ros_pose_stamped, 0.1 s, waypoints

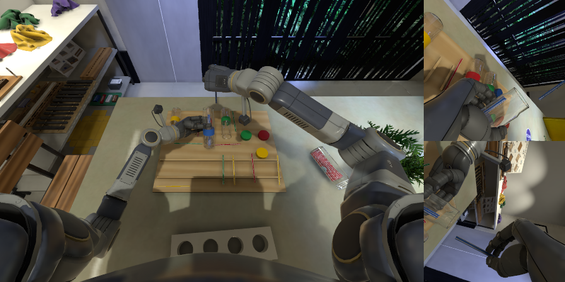R 600 -13 288, 84 1 -54, 2 100 5, 2, tips 14 38 125, 23 53 126, 6 55 125, -10 42 56, -22 42 51. L 527 15 146, 5 -100 -1, -86 -5 51, 40, tips 15 -19 124, 21 -74 125, 4 -74 125, -12 -75 121, -28 -88 110. Base. Head 0 57. Camera 104 0 670, 54 0 -84, 0 -100 0
right_pose: {position: {x: 0.6002, y: -0.0133, z: 0.2878}, orientation: {x: 0.020, y: 0.877, z: 0.016, w: 0.480}}
right_gripper: {position: 0.0016}
right_thumb: {thumb_x: 0.0143, thumb_y: 0.0377, thumb_z: 0.1246}
right_index: {index_x: 0.0235, index_y: 0.0533, index_z: 0.1256}
right_middle: {middle_x: 0.0059, middle_y: 0.0552, middle_z: 0.1248}
right_ring: {ring_x: -0.0103, ring_y: 0.0420, ring_z: 0.0563}
right_little: {little_x: -0.0220, little_y: 0.0420, little_z: 0.0510}
left_pose: {position: {x: 0.5273, y: 0.0150, z: 0.1462}, orientation: {x: 0.625, y: -0.339, z: 0.364, w: 0.601}}
left_gripper: {position: 0.0402}
left_thumb: {thumb_x: 0.0152, thumb_y: -0.0189, thumb_z: 0.1242}
left_index: {index_x: 0.0206, index_y: -0.0740, index_z: 0.1252}
left_middle: {middle_x: 0.0044, middle_y: -0.0742, middle_z: 0.1253}
left_ring: {ring_x: -0.0124, ring_y: -0.0747, ring_z: 0.1213}
left_little: {little_x: -0.0276, little_y: -0.0876, little_z: 0.1097}
base: {forward: 0.0000, left: 0.0000, turn_left: 0.000}
head: {pan: -0.001, tilt: 0.999}

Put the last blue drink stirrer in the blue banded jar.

right_pose: {position: {x: 0.5977, y: 0.0157, z: 0.2821}, orientation: {x: 0.021, y: 0.875, z: 0.016, w: 0.484}}
right_gripper: {position: 0.0000}
right_thumb: {thumb_x: 0.0160, thumb_y: 0.0510, thumb_z: 0.1203}
right_index: {index_x: 0.0222, index_y: 0.0469, index_z: 0.1234}
right_middle: {middle_x: 0.0057, middle_y: 0.0508, middle_z: 0.1229}
right_ring: {ring_x: -0.0101, ring_y: 0.0419, ring_z: 0.0565}
right_little: {little_x: -0.0213, little_y: 0.0412, little_z: 0.0517}
left_pose: {position: {x: 0.5272, y: 0.0145, z: 0.1470}, orientation: {x: 0.624, y: -0.343, z: 0.367, w: 0.599}}
left_gripper: {position: 0.0254}
left_thumb: {thumb_x: 0.0170, thumb_y: -0.0550, thumb_z: 0.1121}
left_index: {index_x: 0.0201, index_y: -0.0527, index_z: 0.1202}
left_middle: {middle_x: 0.0040, middle_y: -0.0622, middle_z: 0.1221}
left_ring: {ring_x: -0.0118, ring_y: -0.0681, ring_z: 0.1204}
left_little: {little_x: -0.0276, little_y: -0.0888, little_z: 0.1094}
base: {forward: 0.0005, left: 0.0003, turn_left: -0.001}
head: {pan: -0.001, tilt: 0.997}
